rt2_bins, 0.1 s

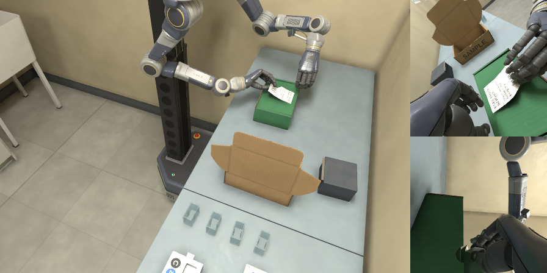R 398 -11 988, 94 12 -32, 3 90 44, 0, tips 15 42 124, 21 51 125, 4 49 125, -12 45 121, -27 49 109. L 502 29 1013, -1 0 -100, -6 100 0, 30, tips 15 -24 124, 21 -70 126, 4 -70 126, -13 -70 121, -27 -72 109. Base. Camera 526 -1057 1783, -27 61 -74, 92 40 0

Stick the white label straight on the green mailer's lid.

0 128 128 128 128 128 128 255 128 128 128 128 128 128 128 128 128 128 128 128 128 128 128 124 118 123 128 128 128 173 128 128 128 128 128 128 128 128 128 128 128 128 128 128 128 128 128 128
